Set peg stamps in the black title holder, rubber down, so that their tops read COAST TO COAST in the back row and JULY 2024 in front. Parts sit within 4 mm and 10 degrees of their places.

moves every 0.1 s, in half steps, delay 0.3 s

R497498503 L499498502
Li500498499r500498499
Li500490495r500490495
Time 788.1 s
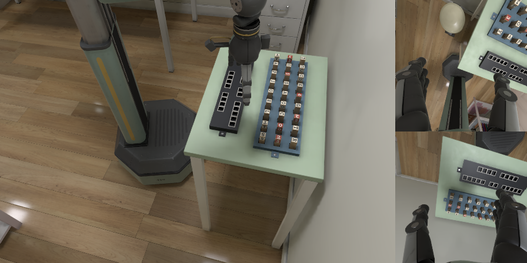C554 R523643397500600500497500600126t500425645i523574647m500574647r477574647e456537382 L542645513500600500504500400126t500576645i523426647m500426647r477426647e515551578

Li500486493r500486493
R498498501 Li500480489r500480489
Li500485491r500485491
Li500487491r500487491
Li500491493r500491493
hold
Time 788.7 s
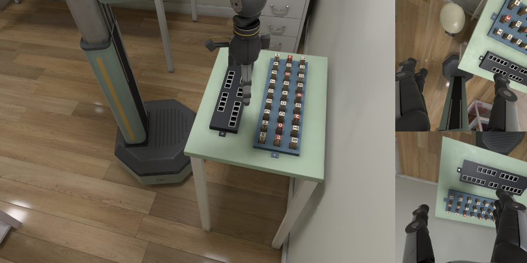C554 R523643397500600500497500600126t500425645i523574647m500574647r477574647e456537382 L542645513500600500504500400126t500576645i523412640m500426647r477412640e515551578

hold
B500499497
B500495487
B501489475
B502484463
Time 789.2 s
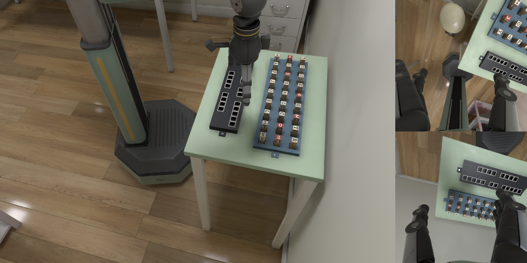C554 R523643397500600500497500600126t500425645i523574647m500574647r477574647e456537382 L542645513500600500504500400126t500576645i523398630m500426647r477398630e515551578

B502479452
B501475441
B501472434
L494498502 B501469428
B501468425
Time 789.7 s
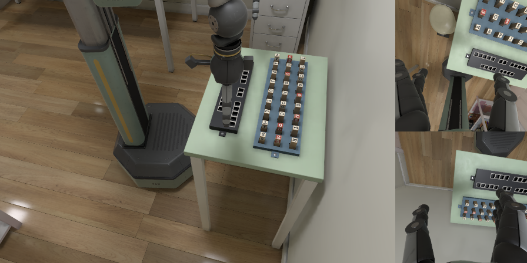C554 R511643381500600499508501600126t500425645i523574647m500574647r477574647e443537373 L543645493500600500493500400126t500576645i523398630m500426647r477398630e523551561

B501468424
B501468425
B501469426
B501472432
B501474438
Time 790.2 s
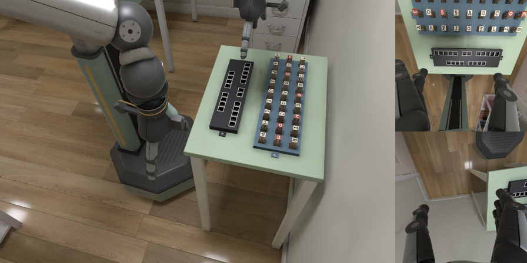C554 R468643341500600500537500593126t500425645i523574647m500574647r477574647e405537355 L531645439500600500463500407126t500576645i523398630m500426647r477398630e533551515

B501477447
B501483460
B501487469
B501493482
hold
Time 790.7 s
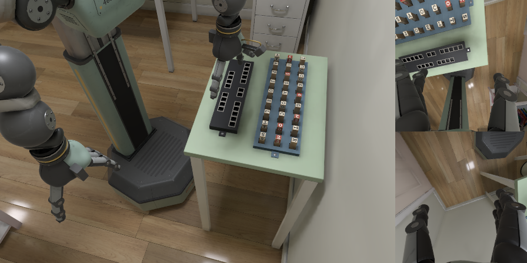C554 R427643320500600500558500582126t500425645i523574647m500574647r477574647e367537349 L512645401500600500443500418126t500576645i523398630m500426647r477398630e530551473

hold
hold
R499498502
hold
hold
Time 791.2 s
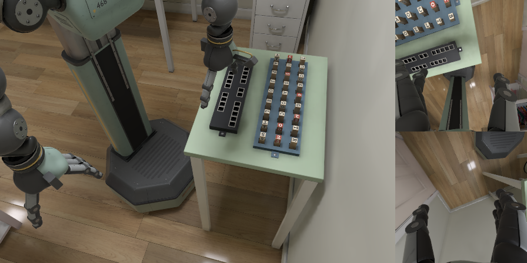C554 R419643318500600500561500579126t500425645i523574647m500574647r477574647e358537349 L508645395500600500439500421126t500576645i523398630m500426647r477398630e529551463

hold
hold
L509500512t500499500m500501500
L520502520500498500500t500496500m500504500e504490514
L535504532500494500500t500493500m500508500e507482527
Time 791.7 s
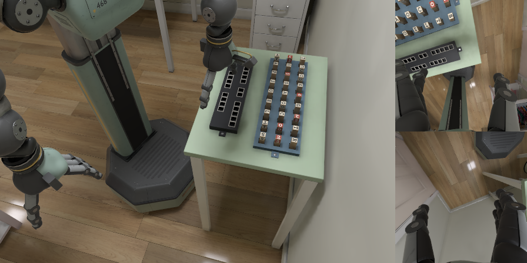C554 R419643318500600500561500579126t500425645i523574647m500574647r477574647e358537349 L507645395500600500439500421126t500576645i523398630m500426647r477398630e528551462

L548508541500494500500t500490500m500510500e516490537
L559514551500492500500t500489500m500510500
L564518555500492500500t500491500m500510500
L569520556500490500500t500492500m500510500
L567524557500492500500t500494500m500511500
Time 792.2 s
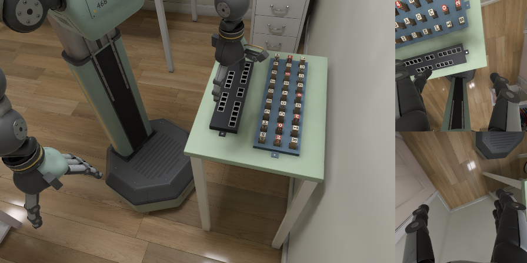C554 R419643318500600500561500579126t500425645i523574647m500574647r477574647e358537349 L516647402500600500442500418113t500567645i523398630m500436647r477398630e531548469

L566526555500492500500t500494499m500511500
L566526555500492500500t500494499m500511500
L567526557499490498500t500493499m500511500
L567528557499490498500t500492500m500512500
L566530555500492500500t500491500m500510500
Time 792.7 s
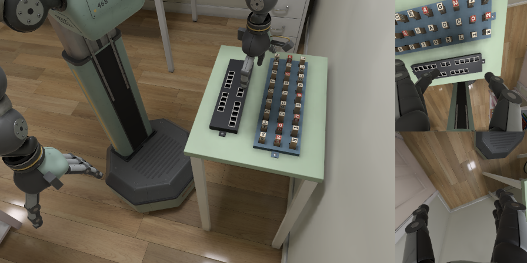C554 R419643318500600500561500579126t500425645i523574647m500574647r477574647e358537349 L535654416499600500449500414087t500556645i523398630m500452647r477398630e539552484

L569534556500492500500t500491500m500505500
L569534556500490500500t500491500m500503500
L564534555500492500500t500491500m500502500
L564534555499492498500t500491500e512532538
L566536555499490498500t500495500e514546538
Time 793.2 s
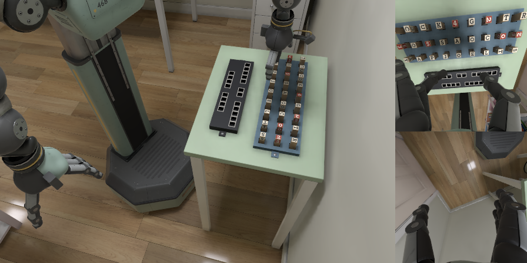C554 R419643318500600500561500579126t500425645i523574647m500574647r477574647e358537349 L551661430500600500456500410064t500547645i523398630m500465647r477398630e544558497

L568538554500490500500t500496500e512548536
L566538555500492500500m500506499
L564538554499492498500m500501500
L558534549499492498500m500499500e505538519
L551532544500492500500t500499500e505538511
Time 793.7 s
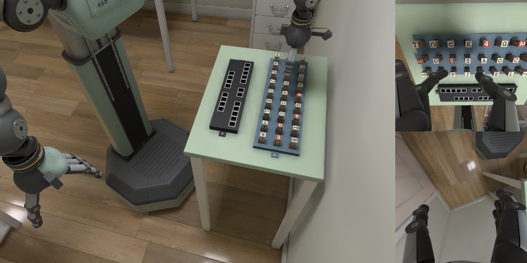C554 R419643318500600500561500579126t500425645i523574647m500574647r477574647e358537349 L570672444499600500464500407053t500537645i523398630m500466647r477398630e547568508

L540524533e503524503
L525516522499498498500
L512508513499498498500
L504502507
hold
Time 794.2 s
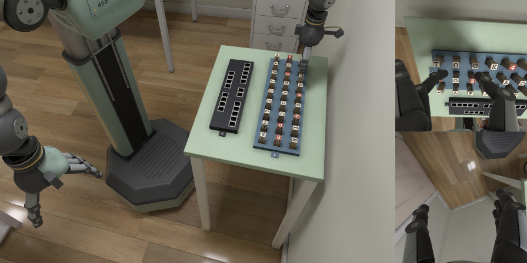C554 R419643318500600500561500579126t500425645i523574647m500574647r477574647e358537349 L586681457499600500470499405051t500536645i523398630m500467647r477398630e548576512

hold
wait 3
L496496501
hold
hold
hold
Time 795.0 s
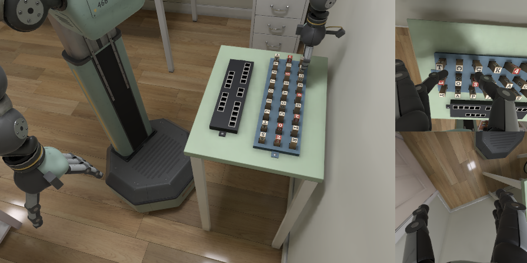C554 R419643318500600500561500579126t500425645i523574647m500574647r477574647e358537349 L587682458500600500471500404051t500536645i523398630m500467647r477398630e549577513

L499506504t500496500m500504500
L498514507500498500500t500493500m500507500
L496522507t500490500m500510500
L498526507t500488500m500511500
L497526505t500487500m500512500
L497524503t500493500m500505500
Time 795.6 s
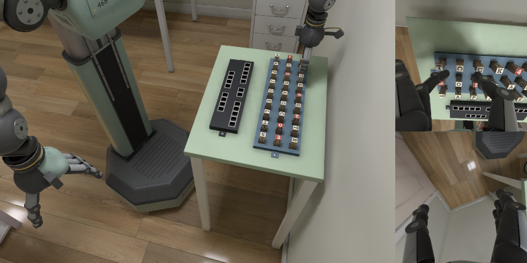C554 R419643318500600500561500579126t500425645i523574647m500574647r477574647e358537349 L586684459500600500471500404043t500532645i523398630m500471647r477398630e549578513

L499518502t500495498i500501500m500507498r500501500
L501512502t500498500i500500499m500502500r500500499
L499506502t500495500i500499499m500504500r500499499
L498502501t500498499i500499499m500502499r500499499
L498500501t500499500i500499500m500501500r500499500
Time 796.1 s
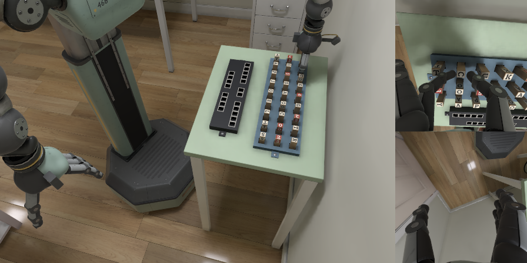C554 R419643318500600500561500579126t500425645i523574647m500574647r477574647e358537349 L586690459500600500471500404020t500520645i523398630m500482646r477398630e549581513

L498498501t500498499m500503499
L498490501t500495499i500503503m500508498r500503503
L499476502t500492498i500506505m500512496r500506505
L499458502t500492497i500506505m500512495r500506505
L497444503500498500500t500492497i500506505r500506505
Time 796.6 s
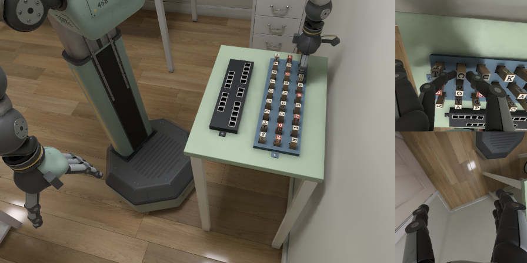C554 R419643318500600500561500579126t500425645i523574647m500574647r477574647e358537349 L586691459500600500471500404015t500518645i523397629m500485646r477397629e549582512

L491438504500490500500t500492497i500506505r500506505
L479444508502480499500i500506505r500506505
L464464514502468499500i500506504m500512496r500506504
L453482519500458500500
L444492521500448500500i500503502r500503502
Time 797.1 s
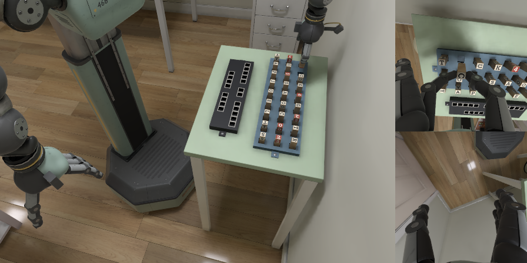C554 R419643318500600500561500579126t500425645i523574647m500574647r477574647e358537349 L585680459500600499475500403012t500516644i523405635m500486646r477405635e548576516

L437494521500442500500i500505503r500505503
L433496522500438500500e491500537
L434496524498438501500
L434498524501438502500
L434500524501440502500i500502501r500502501
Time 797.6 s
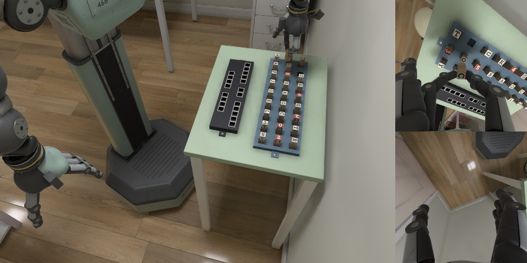C554 R419643318500600500561500579126t500425645i523574647m500574647r477574647e358537349 L571675464501600500522500402012t500516644i523413641m500486646r477413641e546576527

L433502522500438500500
L433504522500438500500
L435504521500440500500i500502501m500512495r500502501
L439506520501444502500
L449508518501452502500
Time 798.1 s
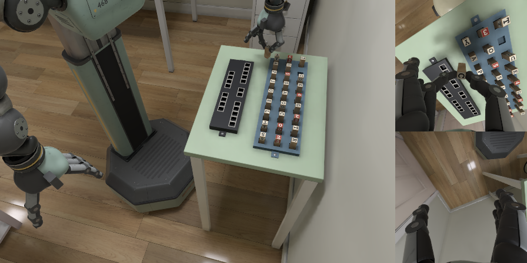C554 R419643318500600500561500579126t500425645i523574647m500574647r477574647e358537349 L553675470501600500572500430012t500516644i523416643m500486646r477416643e543578537

L460508515500462500500e497504511
L474508511500474500500e499500502
L485508506500486500500
hold
hold
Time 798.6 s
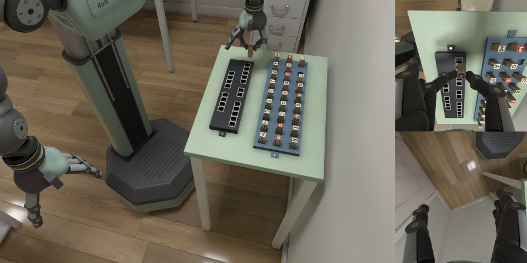C554 R419643318500600500561500579126t500425645i523574647m500574647r477574647e358537349 L539677474501600500595500468012t500516644i523418643m500486646r477418643e542581542

hold
L498508501499498502500
L498518499
L498528501501498502500
L498534501
L498532501
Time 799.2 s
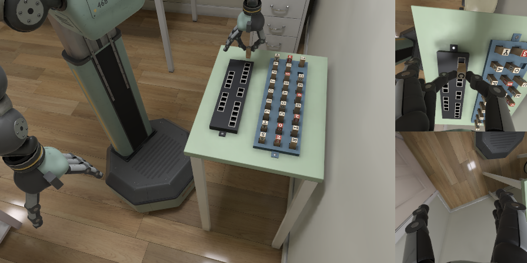C554 R419643318500600500561500579126t500425645i523574647m500574647r477574647e358537349 L538679475500600500596500472012t500516644i523418643m500486646r477418643e542581542

L498524501
L499518502
L499516502
L498516501
L498514501
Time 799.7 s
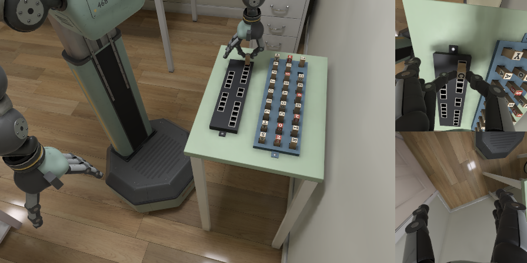C554 R419643318500600500561500579126t500425645i523574647m500574647r477574647e358537349 L538687474499600501596501473012t500516644i523418643m500486646r477418643e543584540

L499510502
L499508502
hold
hold
hold
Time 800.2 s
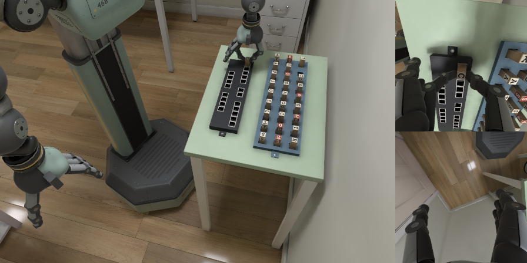C554 R419643318500600500561500579126t500425645i523574647m500574647r477574647e358537349 L538691474499600501596501473012t500516644i523418643m500486646r477418643e543586539

L498502501t500494498i500501500m500509497r500501500
Lt500498499m500503499
Lt500501500i500499500m500499500r500499500
Li500499500r500499500
L499502502t500501500m500499500
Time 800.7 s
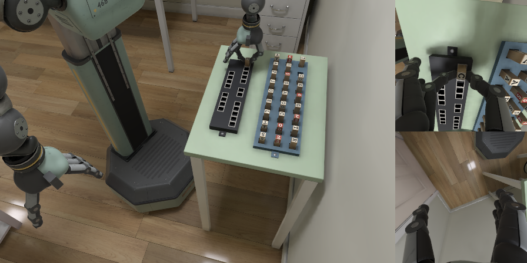C554 R419643318500600500561500579126t500425645i523574647m500574647r477574647e358537349 L538692474499600500596501473012t500516644i523419644m500486646r477419644e543587539

Lt500501500m500499500
L499498502t500503500m500497500
L498492501t500508500i500494496m500493500r500494496
L500478500t500510500i500489493m500490500r500489493
L502466501t500511500i500488492m500489500r500488492
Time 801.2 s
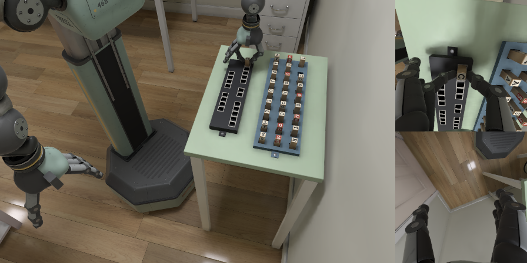C554 R419643318500600500561500579126t500425645i523574647m500574647r477574647e358537349 L538692474499600501596501473016t500518645i523417644m500484646r477417644e543587539

L512456499i500488491m500492500r500488491e499476502
L525456493i500490492m500495500r500490492
L544472486t500502500i500492494r500492494
L563486479r500495496
L578494475i500498498
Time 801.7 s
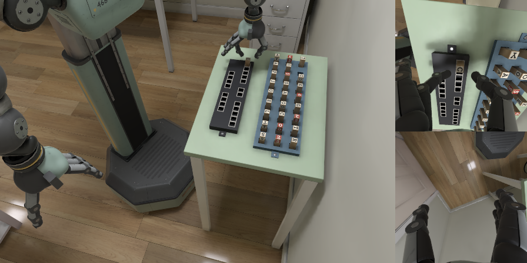C554 R419643318500600500561500579126t500425645i523574647m500574647r477574647e358537349 L539685474499600500596501473039t500529645i523406636m500473646r477406636e542584540

L584500474499502498500
L586504473
L578504473e513496455
L567506478e512496458
L552508484e509500464
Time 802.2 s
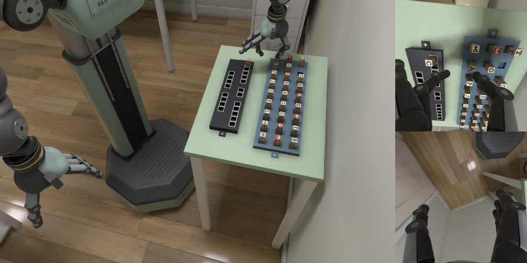C554 R419643318500600500561500579126t500425645i523574647m500574647r477574647e358536348 L559682467499600500596501472043t500531645i523398630m500471646r477398629e545581534

L534510489
L517510495
L508506500499500498500
hold
hold
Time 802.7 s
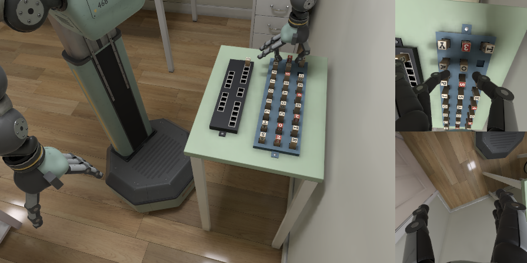C554 R419643318500600500561500579126t500425645i523574647m500574647r477574647e358537349 L574684462499600500596501472043t500531645i523398629m500471646r477398629e547581524

hold
L499508502t500497500m500503500
L499518502t500493500m500507500
L499522502t500490500m500510500
L498522501t500488500m500511500
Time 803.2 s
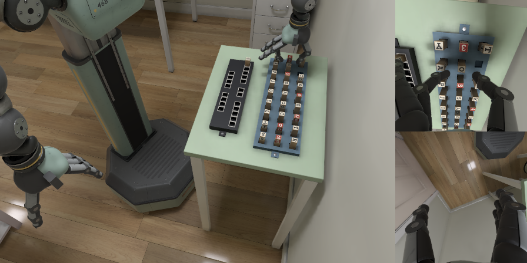C554 R419643318500600500561500579126t500425645i523574647m500574647r477574647e358537349 L575685462500600500596500472043t500531645i523398629m500471646r477398629e548582523

L497518503t500494500m500505500
L499512502t500496499i500501501m500506498r500502501
L500506500t500499500i500499500m500501500r500500499
L498504501t500496500m500504500r500499499
hold
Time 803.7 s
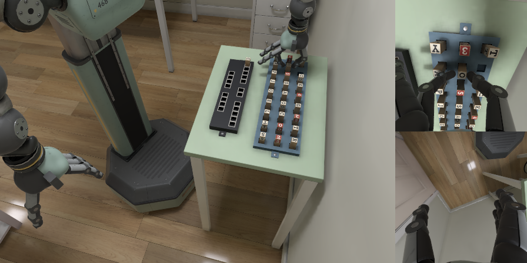C554 R419643318500600500561500579126t500425645i523574647m500574647r477574647e358537349 L574691463500600500596500472021t500520645i523398629m500482646r477398629e548585522

L499498502t500499500m500502500r500499500
L499488502t500496499i500503503m500507498r500503503
L499476502t500493497i500506505m500511495r500506505
L498458501t500492497i500506505m500512495r500506505
L496444501t500491497i500506505r500506505
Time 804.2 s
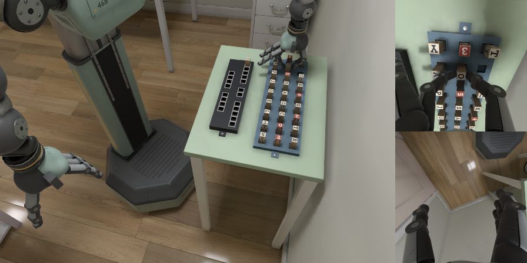C554 R419643318500600500561500579126t500425645i523574647m500574647r477574647e358537349 L575692462500600500596500472015t500518645i523397629m500484646r477397629e548585522

L486438504i500506505m500511496r500506505
L473442507i500506505r500506505
L451460511i500507505r500507505
L433482513e493488527
L419494515500502500500
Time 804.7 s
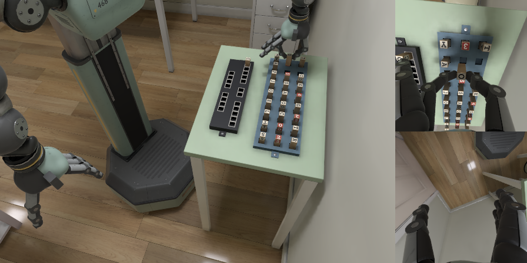C554 R419643318500600500561500579126t500425645i523574647m500574647r477574647e358537349 L573679463500600500596500472012t500516644i523405636m500486646r477405636e547580525

L410498518i500502501r500503502
L410502518
L414506519i500503501r500503501
L427508515i500504502r500501500
L445510510i500505502r500501501
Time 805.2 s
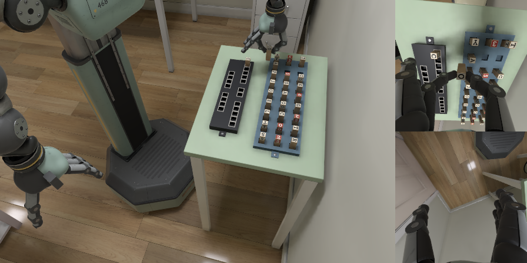C554 R419643318500600500561500579126t500425645i523574647m500574647r477574647e358537349 L553675466501600500596499471012t500516644i523412640m500486646r477412641e545578534

L460512506i500506503r500504502
L478512504r500504502
L490508503i500505502r500501500
Lr500501500
Lr500502501
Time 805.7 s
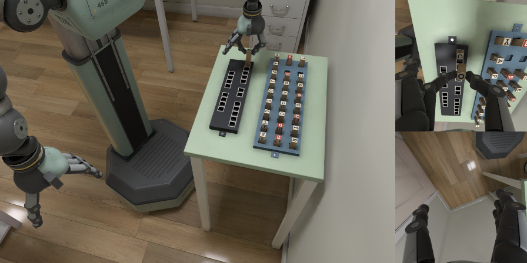C554 R419643318500600500561500579126t500425645i523574647m500574647r477574647e358537349 L537678469500600500596500471012t500516644i523418643m500486646r477416643e544581537

hold
L499500502r500503501
L499508502
L499516502501498502500
L499526502r500502501e504504493
L500532500
L499530502
